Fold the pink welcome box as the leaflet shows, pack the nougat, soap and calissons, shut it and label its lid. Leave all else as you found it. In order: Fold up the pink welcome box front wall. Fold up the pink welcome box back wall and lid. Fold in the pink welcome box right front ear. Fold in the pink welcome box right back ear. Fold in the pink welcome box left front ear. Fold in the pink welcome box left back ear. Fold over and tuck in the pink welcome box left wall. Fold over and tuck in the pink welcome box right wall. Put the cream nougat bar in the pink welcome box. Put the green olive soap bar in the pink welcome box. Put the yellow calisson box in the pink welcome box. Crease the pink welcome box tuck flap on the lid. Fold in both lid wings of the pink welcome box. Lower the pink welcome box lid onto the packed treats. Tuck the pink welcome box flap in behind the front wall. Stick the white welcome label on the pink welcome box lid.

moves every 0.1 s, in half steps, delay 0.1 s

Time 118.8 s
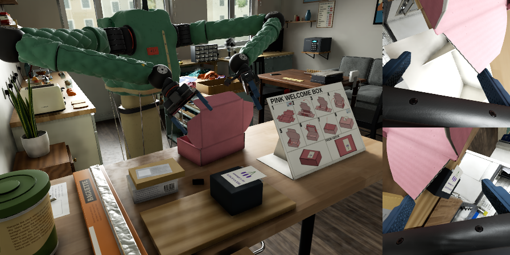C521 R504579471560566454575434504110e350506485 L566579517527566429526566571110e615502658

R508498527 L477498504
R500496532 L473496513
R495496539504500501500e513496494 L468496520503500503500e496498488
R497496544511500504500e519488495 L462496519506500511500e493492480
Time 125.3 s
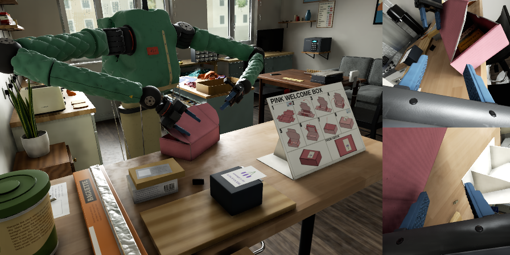C521 R500598506574566516563425517059e341516488 L536594572442519421462580547060e608556732

R507492494 L474498517496494526500e449600536
R512488487 L470498520497492529500
R521476470 L468498521496492531500
R528466451 L474500517496494526500
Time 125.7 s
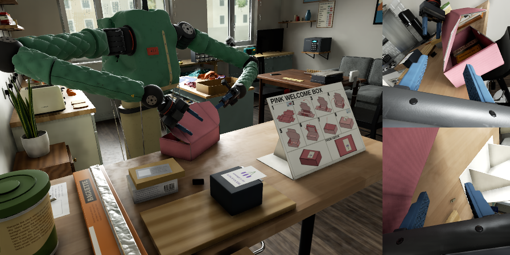C521 R502596502574566516563425517059e343515487 L530594575444506418445572543060e600570739

R532460435502502501500 L485500509
R527462429507506503500e533490487
R507470429522516509500e516492493
R482480437537528515497e503498499
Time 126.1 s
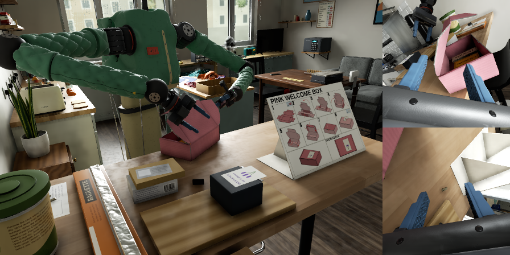C521 R508588488573566516565425511059e347513485 L528595577445500417438567541060e594580743

R458490449552540521500e490500504
R446492452561548525500e487494506
R443498453565548526500e490498504
R447500455563546525497e495500502
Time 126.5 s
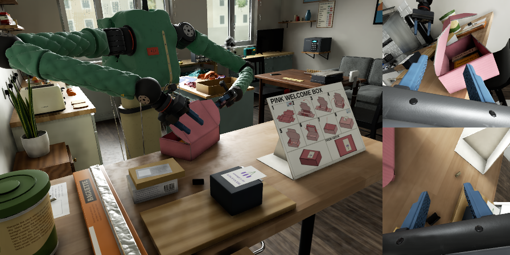C521 R500587475567570523573443461056e344512487 L527594577445500417438567541060e594580743

R451502456559544524500e497504501
R461500467548536519500e500500500
R475500481532524513500
R488496493515512506497
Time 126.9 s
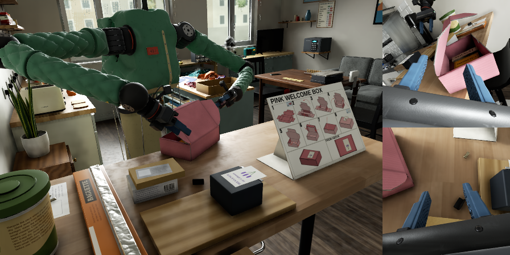C521 R490587466564570532561479424053e340511488 L528595577445500417438567541060e593580743

hold
R499496502
R499498502499500502500
hold
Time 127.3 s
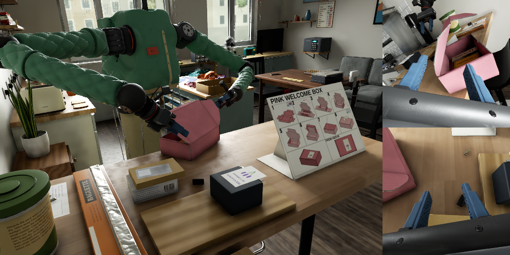C521 R489587465564570533559483421050e339511489 L527595577445500417438567541060e593580743

R500496504500500500500
R500496504
L498496499499500502500
L496494490
L489494474
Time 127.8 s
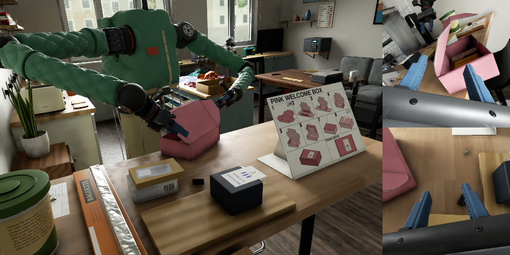C521 R489587465564570533559483421050e340511489 L527594576445500417438567541060e593580743

L476494454502500501500
L463494438
L451496429
L448498432
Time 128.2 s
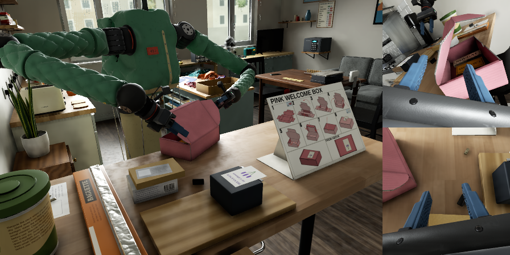C521 R489587465564570533559483421050e340511489 L522594566445500417437566541060e596583730

L454500443
L464500460500500500496
L480498481
L490500494
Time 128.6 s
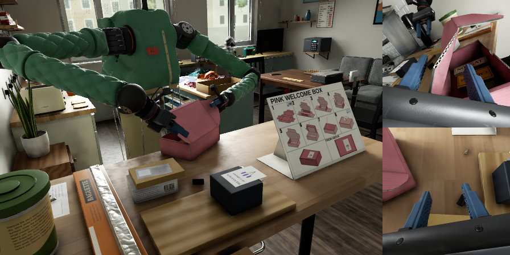C521 R489588465564570533559483421050e340511489 L513594552445500417437566541060e598587712

hold
hold
L501496503500500500460
L501496503500500500460
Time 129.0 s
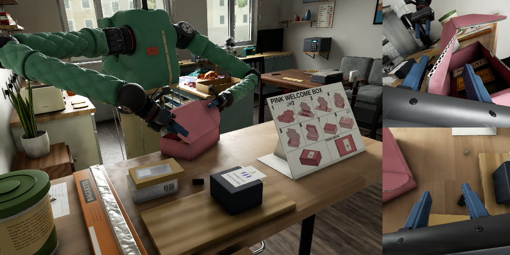C521 R489587465564570533559483421050e339511489 L511594551445500417437566541056e598587710

L501498503500500500465
hold
hold
hold
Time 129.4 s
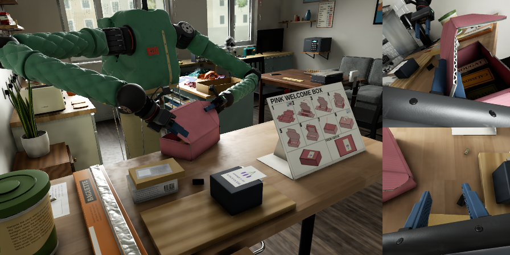C521 R489587465564570533559483421050e339511489 L511595551444500417437566542003e599587710

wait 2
L510494497501502503500
L520492489505504509500
L535488477509508515500
L548486467512512518500e524468462
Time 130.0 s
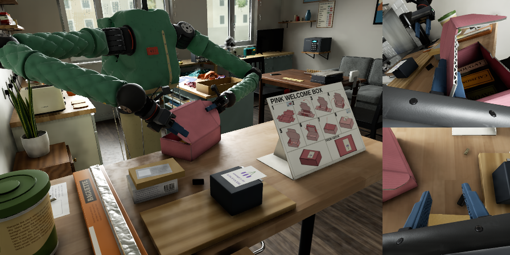C521 R489587465564570533559483421050e339511489 L513594550443500418436563545002e600585709

L557484460516512519500
L558484457518512520500
L557486456518512520500
L554486457518512520500
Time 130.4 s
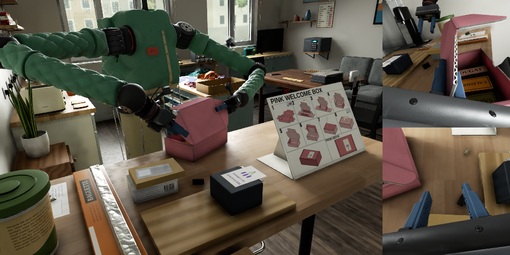C521 R489588465564570533559483421050e340512489 L525591541434500424433547558003e605577701

L552488456519512518500
L554490453520514519500e514464434
L552490452520514519500e509466428
L550490451519512516500e505472429
